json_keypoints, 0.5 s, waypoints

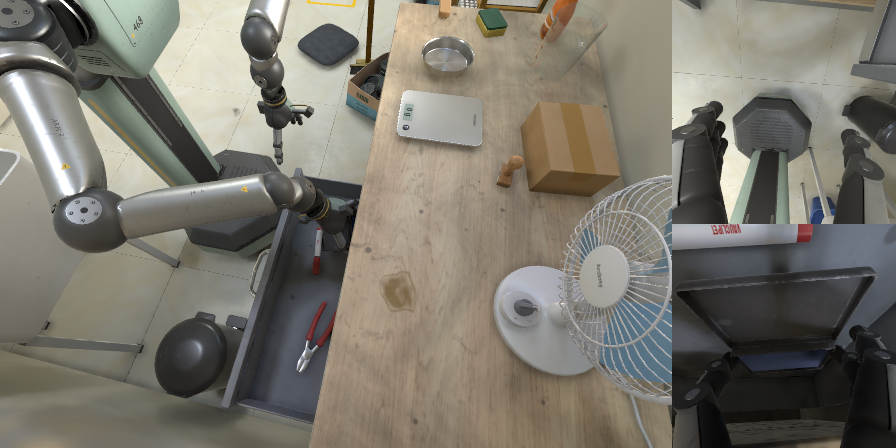R 658 -293 717, 52 10 -85, -17 99 1, 103, tips 0 -62 145, 23 78 145, 0 59 147, -23 84 143. L 407 -55 758, 0 0 -100, 0 -100 0, 126, tips 0 76 145, 23 -74 147, 0 -74 147, -23 -74 147. Camera 707 -614 1478, -12 40 -91, 98 21 -4
{"right": {"points": [595.8, -305.0, 818.8, 668.7, -354.2, 716.4, 647.4, -232.6, 717.3], "thumb": [0.0, -61.9, 145.2], "index": [23.0, 77.7, 145.0], "middle": [0.0, 59.3, 147.3], "ring": [-23.0, 83.5, 143.0]}, "left": {"points": [407.4, -55.3, 878.4, 407.1, -128.1, 758.2, 407.2, 18.0, 758.6], "thumb": [0.0, 75.7, 144.9], "index": [23.0, -74.1, 146.5], "middle": [0.0, -74.1, 146.5], "ring": [-23.0, -74.1, 146.5]}}

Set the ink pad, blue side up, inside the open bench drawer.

{"right": {"points": [604.8, -300.9, 797.3, 678.8, -342.5, 696.5, 660.0, -235.3, 697.2], "thumb": [0.0, -35.1, 145.8], "index": [23.0, 78.3, 144.8], "middle": [0.0, 19.4, 144.6], "ring": [-23.0, 83.8, 142.9]}, "left": {"points": [407.0, -54.9, 878.6, 406.8, -127.7, 758.4, 406.8, 18.4, 758.8]}}
